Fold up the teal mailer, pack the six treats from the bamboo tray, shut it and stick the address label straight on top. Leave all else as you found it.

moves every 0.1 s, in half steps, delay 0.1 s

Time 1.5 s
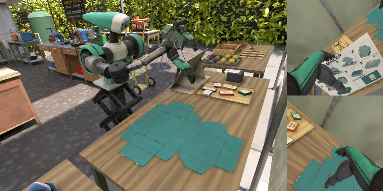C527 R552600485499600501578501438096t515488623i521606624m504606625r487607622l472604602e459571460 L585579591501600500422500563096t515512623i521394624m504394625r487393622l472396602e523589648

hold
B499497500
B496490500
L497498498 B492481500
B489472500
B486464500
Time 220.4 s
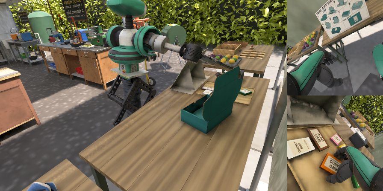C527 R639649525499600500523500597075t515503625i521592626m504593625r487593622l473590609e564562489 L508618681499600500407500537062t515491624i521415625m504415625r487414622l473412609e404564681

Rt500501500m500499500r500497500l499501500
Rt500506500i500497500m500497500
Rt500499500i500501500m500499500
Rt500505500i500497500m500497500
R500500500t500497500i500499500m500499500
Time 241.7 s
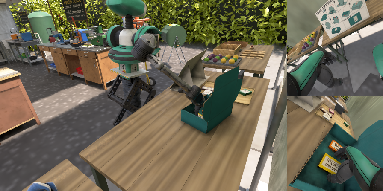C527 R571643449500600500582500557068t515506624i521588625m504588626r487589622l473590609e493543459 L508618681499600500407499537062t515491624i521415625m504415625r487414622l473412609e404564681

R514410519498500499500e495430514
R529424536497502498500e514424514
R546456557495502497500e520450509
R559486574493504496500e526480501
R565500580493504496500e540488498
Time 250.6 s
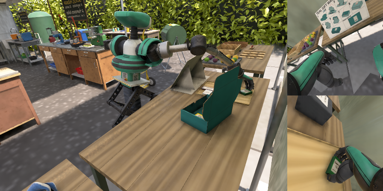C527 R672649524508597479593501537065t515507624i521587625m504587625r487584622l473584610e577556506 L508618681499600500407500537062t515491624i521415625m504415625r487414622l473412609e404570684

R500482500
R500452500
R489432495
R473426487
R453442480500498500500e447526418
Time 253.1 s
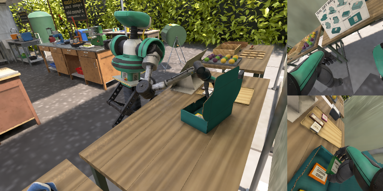C527 R589624468513598482583500556065t515507624i521587625m504587625r487584622l473584610e490608478 L508618681500600500407500537062t515491624i521415625m504415625r487414622l473412609e404570684

hold
hold
hold
hold
R497534501
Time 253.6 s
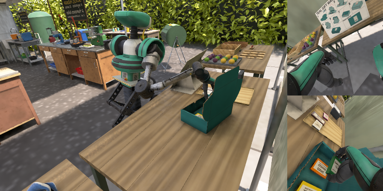C527 R588624467513597481582500557065t515507624i521587625m504587625r487584622l473584610e490607478 L508618681500600500407500537062t515491624i521415625m504415625r487414622l473412609e404570684

R494570501
R493582500
R494576501
R497558501
R498538499
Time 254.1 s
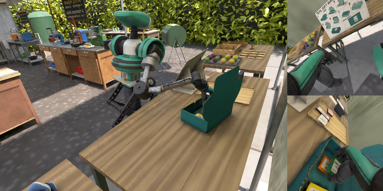C527 R587641467512597481582501557065t515507624i521587625m504587625r487584622l473584610e486613484 L508618681500600500407500537062t515491624i521415625m504415625r487414622l473412609e404570684

R500518500
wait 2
R500500500t500510500i500494500m500497500
Rt500503500i500498500m500499500
Rt500499500i500501500m500501500r500501500l500501500
Rt500499500i500501500m500501500r500502500l500502500
Rt500499500i500502500m500502500r500503500
Rt500499500l500502500
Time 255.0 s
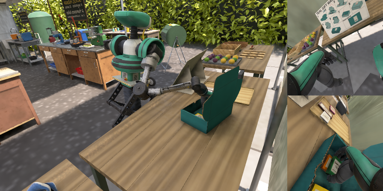C527 R587645467512597481582500557070t515504624i521589625m504589625r487586622l473586609e486614485 L508618681500600500407500537062t515491624i521415625m504415625r487414622l473412609e404570684

Rt500498500i500503500m500503500r500503500l500503500
Rt500497500i500503500m500503500r500503500l501500500
Rm500503500r500506500l500504499
Rl500506498
Rt500498500i500502500m500503500r500505500l499507498
Rt500497500i500503500m500503500l500505498
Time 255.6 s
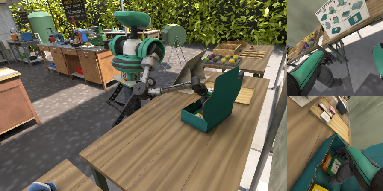C527 R587645467512597481582501557076t515501624i521592625m504592625r487593622l473593608e486614485 L508618681500600500407500537062t515491624i521415625m504415625r487414622l473412609e404570684

Rr500502500
hold
R500494500
R500472500
R500446500
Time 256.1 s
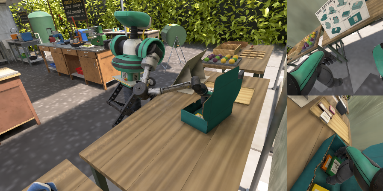C527 R587642467513597481582500557082t515498624i521595625m504595625r487595622l473596606e486613484 L508618681500600500407500537062t515491624i521415625m504415625r487414622l473412609e404570684

R501422503502500501500
R505410511502498501500
R524428536504488505500
R547456563508480510500
R560480576509474511500
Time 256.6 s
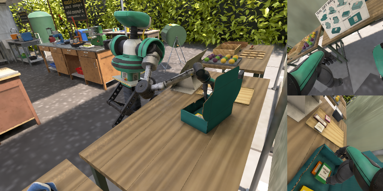C527 R592624475510598485577501563082t515498624i521595625m504595625r487595622l473596606e495607476 L508618681500600500407500537062t515491624i521415625m504415625r487414622l473412609e404570684

R562492583509472511500
R561496585512472511500
R559496583512472511500
R556498578509470508500e585472492
R547500573507466507500t500501500l500499500e575470495
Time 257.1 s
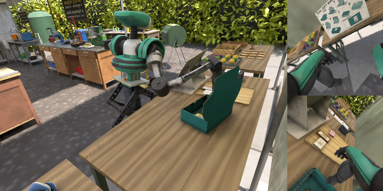C527 R609623497502600497557502582082t515498624i521595625m504595625r487595622l473597606e519601471 L508618681500600500407500537062t515491624i521415625m504415625r487414622l473412609e404570684

R532502560506466506500
R518504546505466503500i500499500m500499500
R505506535502464501500
R498506528500464500500t500501500r501499500
R495508525501464498500l500498501
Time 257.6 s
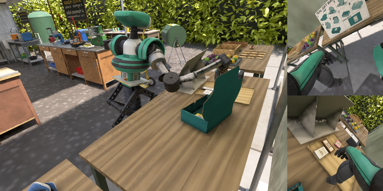C527 R614624509499600499530501595080t515499624i521594625m504594625r487595622l473595606e531596471 L508618681500600500407500537062t515491624i521415625m504415625r487414622l473412609e404570684

R495508525503464499500r500499500l500500501
R496508524500464500500m500499500l500498501
R494508523500464500500t500501500l499500500
R495508525500466500500i500499500l499501500
R495508525500466500500r500499500l499503499
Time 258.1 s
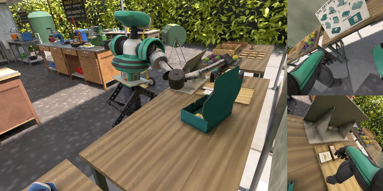C527 R613626516500600500496500600078t515501624i521594625m504593625r487594622l473592608e538593472 L508618681500600500407500537062t515491624i521415625m504415625r487414622l473412609e404570684

R495508525500464500500
R493506524501464503500l500499500e532472507
R494508523499464502500i500499500m500499500l500499500e532468507
R496508524500464500500r500499500
R495508525500464500500
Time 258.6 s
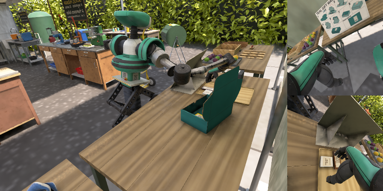C527 R611629524500600500459500591077t515501624i521592625m504593625r487593622l472593607e548585475 L508618681500600500407500537062t515491624i521415625m504415625r487414622l473412609e404570684

R495506525500464500500
R495508525502464501500t500501500i500499500m500499500
R495508525502464501500t500501500r500499500
R495508525500466500500t500505500i500497500m500498500
R494506523500468500500t500501500i500499500m500499500
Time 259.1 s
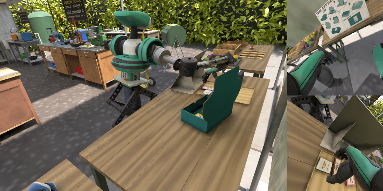C527 R610631530499600500433500574075t515502624i521591625m504592625r487592622l472594607e556577478 L508618681500600500407500537062t515491624i521415625m504415625r487414622l473412609e404570684

R497504512500480500500
R499500504t500498500i500501500
hold
hold
R494524494
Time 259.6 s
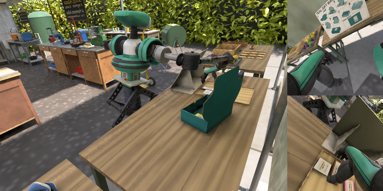C527 R610632532500600499425500566074t515503624i521591625m504591625r487592622l472594607e560570481 L508618681500600500407500537062t515491624i521415625m504415625r487414622l473412609e404570684

R489550488
R487560487
R489556488501502498500
R492548490
R495538497
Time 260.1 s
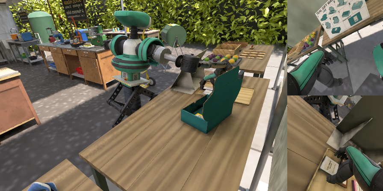C527 R607645530500600500425500567074t515503624i521591625m504591625r487592622l472594607e558574480 L508618681500600500407500537062t515491624i521415625m504415625r487414622l473412609e404570684

R500520500500500500500
hold
hold
Rt500502500i500498500m500498500r500498500l500497501
Rt500504500m500499500r500497500
Rt500502500m500498500r500499500
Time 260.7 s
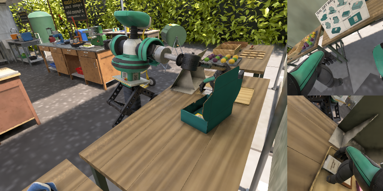C527 R607649529500600500425500567070t515505624i521589625m504590625r487590622l472591608e559572480 L508618681500600500407500537062t515491624i521415625m504415625r487414622l473412609e404570684

Rt500504500i500497500r500499500
R500500500t500502500i500497500m500497500r500498500l500498501
Rt500503500i500498500m500499500r500497500
Rt500507500i500496500m500497500
Rt500503500m500496500r500496500l500496500
Rt500503500m500498500
Ri500498500m500498500r500499500
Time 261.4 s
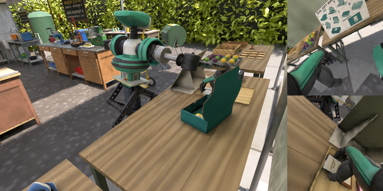C527 R607649529500600500425500567058t515511625i521584625m504585625r487585622l472586609e560572480 L508618681500600500407500537062t515491624i521415625m504415625r487414622l473412609e404570684

Rt500500499i500499500m499500500r500496500l500497500
Rt500505500i500497500m500498500r500497500
Rt500501500i500498500m500498500r500498500
Rt500503500m500499500r500499500
Rt500499500m500497500
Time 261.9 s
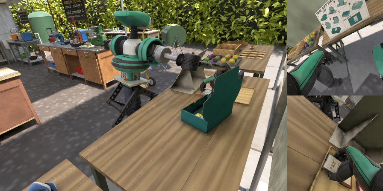C527 R607649529500600500425500567053t515514624i521581625m504582625r488581622l473583609e560572480 L508618681500600500407500537062t515491624i521415625m504415625r487414622l473412609e404570684

Rt500502500i500497500r500497500l500498500
Ri500498500m500499500
Rt500508500i500496500m500499500r500495500l500495500
Rt501513498i500493499m500498499
Rt501514498i500492499r500498499
Rt500515498i500491499m500497500r500497499l500498500
Rm500497500
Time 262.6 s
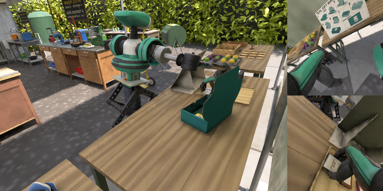C527 R607649529500600500425500567048t516517624i521579625m504580625r487579622l473578609e560572480 L508618681500600500407500537062t515491624i521415625m504415625r487414622l473412609e404570684

Rr500498500
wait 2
R499470502
R500442500500502500500e481524485
R502430494500508500500e478526485
R502432489499516502500
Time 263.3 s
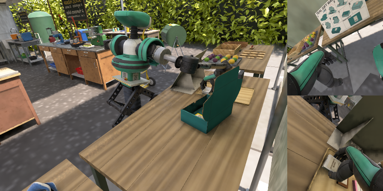C527 R607641529500600500426500568048t515517624i521579625m504580625r487579622l473576609e556577478 L508618681499600500407500537062t515491624i521415625m504415625r487414622l473412609e404570684

R506450484500526500500
R507476478500534500500
R507488476500536500500
R507488476500536500500
R508488477500536500500
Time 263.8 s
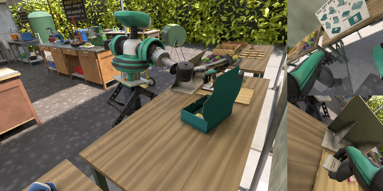C527 R608631524500600500448500585048t515517624i521579625m504580625r487579622l473576609e548586475 L508618681500600500407500537062t515491624i521415625m504415625r487414622l473412609e404570684

R508490477500536500500
R507490478500536500500e475514490
R507490478500534500500
R507488476498534499500
R507488476498536499500
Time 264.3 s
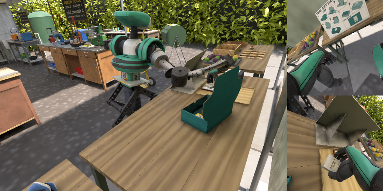C527 R610629518500600501476499597048t515517624i521579625m504580625r487579622l473576609e542590473 L508618681500600500407500537062t515491624i521415625m504415625r487414622l473412609e404570684

R508488477500536500500
R507488478500536500500
R507490478500536500500
R507490476500534500500
R507488476500534500500
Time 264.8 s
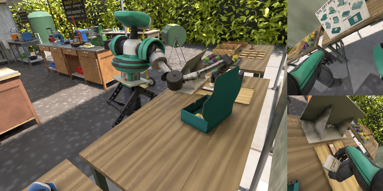C527 R612626511499600500514500599048t515517624i521579625m504580625r487579622l473576609e534596472 L508618681500600500407500537062t515491624i521415625m504415625r487414622l473412609e404570684

R507488476500536500500e473506494
R501490469498536499500e468506493
R491490460498536499500e460512495
R470492444500534500500e445520496
R454494428500530500500e432522497
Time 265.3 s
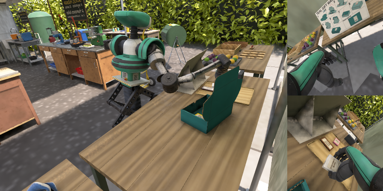C527 R612623502500600500546500589048t515517624i521579625m504580625r487579622l473576609e523599471 L508618681499600500407500537062t515491624i521415625m504415625r487414622l473412609e404570684

R441498419500526500500e428520500
R437500419500522500500e427518504
R435500418500520500500e431514506
R435500418499520502500e437508508
R435502418499520502500e441506509
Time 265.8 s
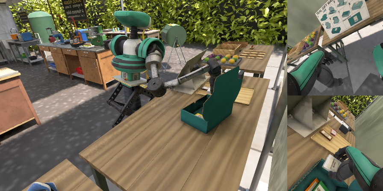C527 R597622482500600500564499577048t515517624i521579625m504580625r487579622l473576609e507603472 L508618681500600500407500537062t515491624i521415625m504415625r487414622l473412609e404570684

R435500418499518502500e446502509
R433500416499518502500e450500510
R435500418500520500500e454498510
R435502418500520500500e458494508
R440500424499518502500
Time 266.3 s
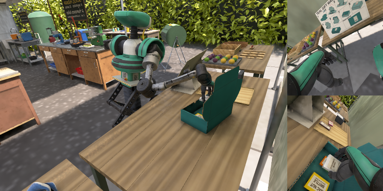C527 R576623457500600500579500562048t515517624i521579625m504580625r487579622l473576609e490604475 L508618681500600500407500537062t515491624i521415625m504415625r487414622l473412609e404570684

R464498454499510502500
R488500485
hold
hold
hold
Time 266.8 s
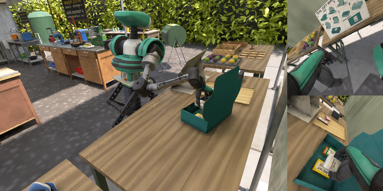C527 R570623449500600500582500557048t515517624i521579625m504580625r487579622l473576609e488603476 L508618681500600500407500537062t515491624i521415625m504415625r487414622l473412609e404570684

hold
R501534498
R502570497
R502586497
R501580498
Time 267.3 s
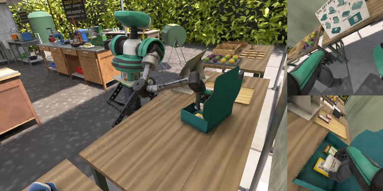C527 R570633449499600500582501557048t515517624i521579625m504580625r487579622l473576609e487607478 L508618681500600500407500537062t515491624i521415625m504415625r487414622l473412609e404570684

R501560498
R500538500
R500518500
hold
L500500500
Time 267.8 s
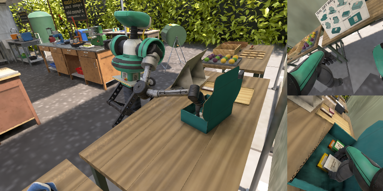C527 R570644448500600500582500557048t515517624i521579625m504580625r487579622l473576609e488610481 L508618681500600500407500537062t515491624i521415625m504415625r487414622l473412609e404570684

hold
R500504500t499511499i499493500r501498500
Rt500504500i500498500m500499500r500499500
Rt500499500i500501500m500501500r500501500l500501500
Rt500499500i500502500m500502500r500502500l500502500
Rt500499500i500502500m500502500r500503500l500503500
R500498500t500499500r500502500l500502500
Rt500497500i500502500m500502500r500502500l500503500
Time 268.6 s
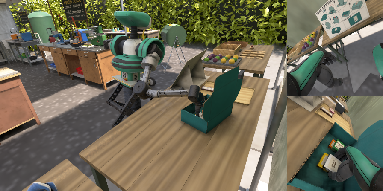C527 R570645448500600499582501557052t515515625i521581625m504581625r488581622l473578609e487610481 L508618681500600500407500537062t515491624i521415625m504415625r487414622l473412609e404570684

Rr500502500l500503500
Rt500496500r500502500l500505500
hold
Rt500497500i500502500m500502500r500502500l500504500
Rt500497500i500503500m500503500r500503500l500504500
hold
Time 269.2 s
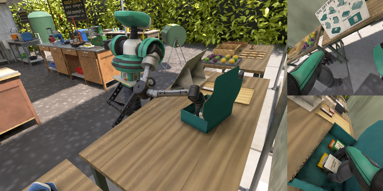C527 R570645449500600499582501557060t515510625i521584625m504584625r487585622l473586609e487610481 L508618681500600500407500537062t515491624i521415625m504415625r487414622l473412609e404570684

hold
R500494500
R500472500
R500444500
R502416504
R507404512
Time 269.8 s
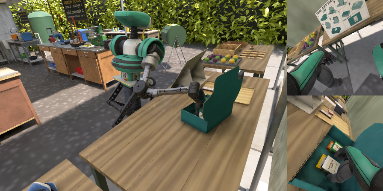C527 R570639448500600499582501557063t515508625i521586625m504586625r487586622l473588609e487608479 L508618681500600500407500537062t515491624i521415625m504415625r487414622l473412609e404570684

R528428538502496501500
R550460565502492501500
R565482580500490500500
R568494585500488500500
R567500586500488500500
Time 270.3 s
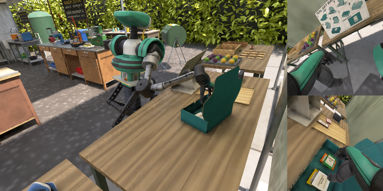C527 R582623463499600499579501562063t515508625i521586625m504586625r487586622l473588609e496605474 L508618681500600500407500537062t515491624i521415625m504415625r487414622l473412609e404570684

R567500586501490498500
R566498585501490498500
R566498585501488498500
R567500586501488498500e559488491
R566500588501490498500t500499500i500501500m500501501r500501500l500501500
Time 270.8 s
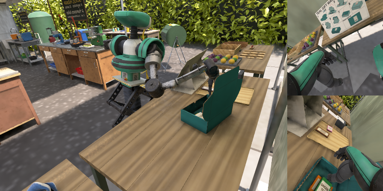C527 R601623486499600500572501570063t515508625i521586625m504586625r487586622l473588609e511604472 L508618681500600500407500537062t515491624i521415625m504415625r487414622l473412609e404570684

R563500589500490500500
R559504591501488498500t500497500i500502500m500502500r500502500l500502500
R553508593501488498500i500502500r500502500
R547512595501488498500t500497500i500503500m500503500r500503500l500502499
R543514597501488498500t500497500i500503500m500503500r500503500l500503499e562472505
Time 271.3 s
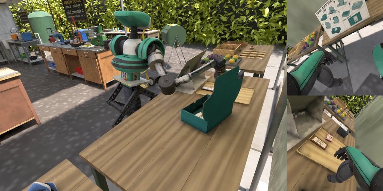C527 R616624509499600500564501577068t515506625i521588626m504588625r487588622l473590609e526600472 L508618681500600500407500537062t515491624i521415625m504415625r487414622l473412609e404570684

R541516600501488498500t500497500i500503500m500503500r500503500
R538518601501488498500t500497500i500503500m500503500r500503500l499505498
R538518601501488498500t500497500i500503500m500503500r500503500l499504499
R538518601501486498500t500496500i500504500m500504500r500504500l500504498
R537518599501486498500
